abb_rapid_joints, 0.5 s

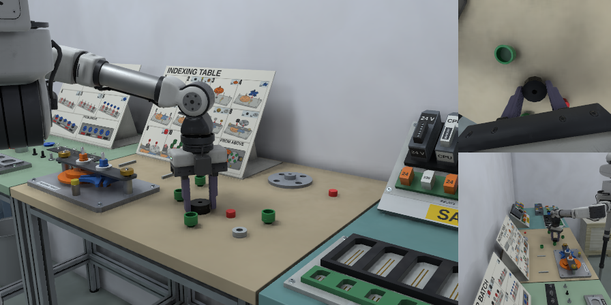R joints -65 100 101 126 89 75 63, 627 22 16, 0 0 -100, 84 -54 0, 44. Torso joints 597. Base. Camera -24 -594 368, 75 61 -26, 63 -78 -2
MoveAbsJ [-64.8,99.5,101.4,126.2,88.8,75.2,62.7], vmax, fine, tool0;
g_MoveTo 43.9;
Set_torso [597.0];
Set_base [0.0,0.0,0.0];

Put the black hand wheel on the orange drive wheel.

MoveAbsJ [-70.1,103.0,95.8,125.8,82.8,77.7,63.8], vmax, fine, tool0;
g_MoveTo 33.8;
Set_base [-0.1,0.0,0.0];
